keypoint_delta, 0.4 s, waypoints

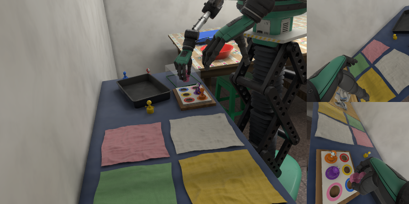R 113 503 1273, -1 100 0, -60 0 -80, 27, tips 15 24 124, 23 66 125, 6 66 125, -10 43 56, -22 42 51. L 187 259 734, -1 100 1, 100 1 -6, 96, tips 15 12 123, 21 -106 124, 4 -106 125, -13 -107 122, -28 -104 102. Base. Camera 608, -5 44 90, 99 11 0

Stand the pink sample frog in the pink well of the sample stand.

R546525522494499489510499513t501515496i499493498m500492497r500500500l500500500 L500500500
